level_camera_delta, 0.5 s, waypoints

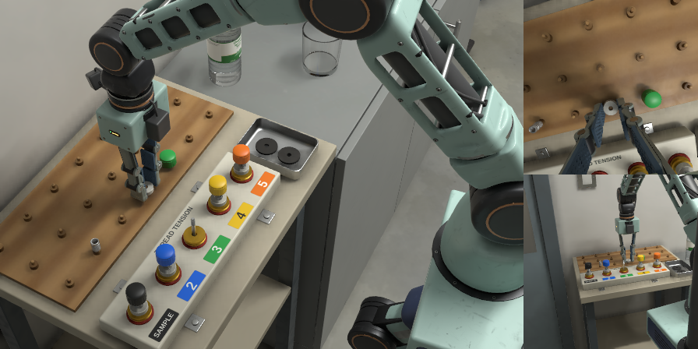R -176 923 784, -1 100 0, 47 0 88, 24. Camera 961, 1 76 65, 100 -1 0

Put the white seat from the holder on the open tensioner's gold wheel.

R507434490500500500494
